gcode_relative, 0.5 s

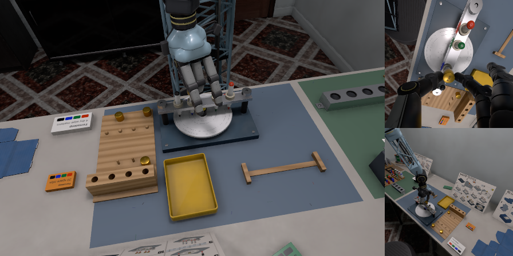R 489 -235 157, 7 1 -100, 99 15 7, 22, tips 0 -24 175, 30 95 177, 0 21 178, -30 99 175. Base. Camera 1010 -391 620, -62 18 -77, 34 94 -6

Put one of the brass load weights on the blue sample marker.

G91 G1 X0.1 Y-0.1 Z10.0 A0.0 B0.0 C0.0 S28.8
M100 (thumb) 0.0 -7.3 1.0
M100 (middle) 0.0 8.2 1.5
